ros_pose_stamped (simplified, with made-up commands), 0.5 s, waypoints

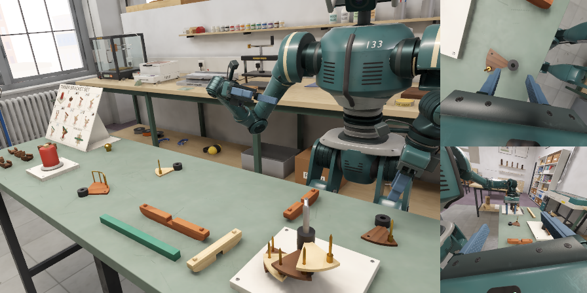R 324 -194 275, 17 98 -7, 92 -13 36, 110. L 391 208 102, 4 -29 -95, -99 -13 0, 54. Base. Camera 1152 349 498, -70 -62 -35, -63 77 -8
right_pose: {position: {x: 0.3244, y: -0.1941, z: 0.2753}, orientation: {x: -0.463, y: -0.567, z: -0.592, w: 0.337}}
right_gripper: {position: 0.1100}
left_pose: {position: {x: 0.3906, y: 0.2082, z: 0.1021}, orientation: {x: 0.742, y: -0.653, z: 0.113, w: 0.099}}
left_gripper: {position: 0.0539}
base: {forward: 0.0000, left: 0.0000, turn_left: 0.000}

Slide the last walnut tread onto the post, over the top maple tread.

right_pose: {position: {x: 0.3245, y: -0.1942, z: 0.2752}, orientation: {x: -0.463, y: -0.567, z: -0.592, w: 0.337}}
left_pose: {position: {x: 0.3944, y: 0.1864, z: 0.0220}, orientation: {x: 0.735, y: -0.661, z: 0.112, w: 0.103}}
base: {forward: 0.0000, left: 0.0002, turn_left: 0.000}
